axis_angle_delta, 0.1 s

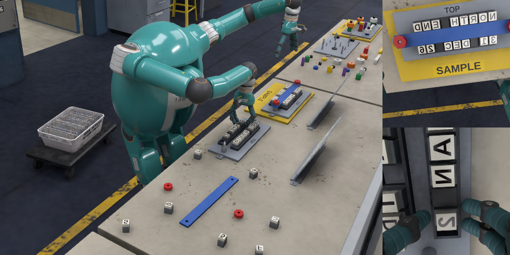R 339 139 42, -1 0 -100, -98 -21 1, 33, tips 0 -25 146, 12 25 147, -12 24 147. L 276 517 248, 1 0 -100, 3 -100 0, 126, tips 0 75 145, 12 -74 147, -12 -74 147. Base. Camera 1284 -1199 954, -58 63 -51, 72 70 4

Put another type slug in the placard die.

right position: 0.0 -0.2 1.9; gripper: 3.4; thumb: 0.0 -0.1 0.0; index: 0.0 0.1 0.0; middle: 0.0 0.0 0.0
left position: 0.0 0.0 0.0
base: 0.0 0.0 0.0
